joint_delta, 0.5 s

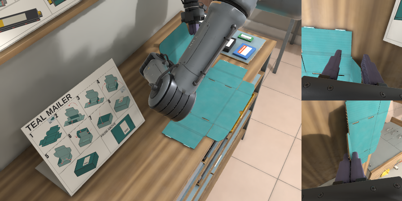R joints 52 39 -85 86 -71 10 40, 332 -138 1026, -44 42 -79, -89 -12 43, 6. L joints 10 49 -57 106 -59 -50 21, 247 242 932, 0 0 -100, 99 -10 0, 45. Torso joints 700. Base. Camera -164 974 1872, 39 -58 -72, -84 -55 -1

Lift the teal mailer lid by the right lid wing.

R500500500500500499501544
